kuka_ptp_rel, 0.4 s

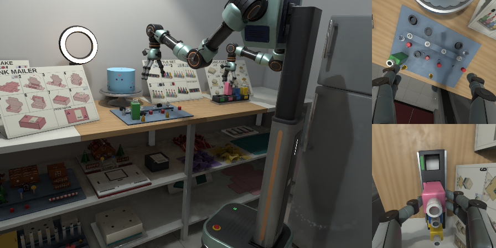R joints 3 34 104 35 -104 29, 429 -395 137, 1 -1 -100, 93 -36 1, 36, tips 0 -27 145, 12 26 147, -12 26 147. L joints 38 -6 78 -5 -115 91, 589 195 219, 0 0 -100, 0 -100 0, 126, tips 0 75 145, 12 -74 147, -12 -74 147. Torso joints 891. Base. Camera -444 1327 466, 55 -77 -32, -80 -59 6

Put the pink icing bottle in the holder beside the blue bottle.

R: PTP_REL {A1 -0.63, A2 -2.22, A3 -3.02, A4 -2.71, A5 2.87, A6 -2.12}
R: GRIP(20.9)
L: PTP_REL {A1 0.04, A2 0.04, A3 -0.09, A4 0.06, A5 0.04, A6 0.01}
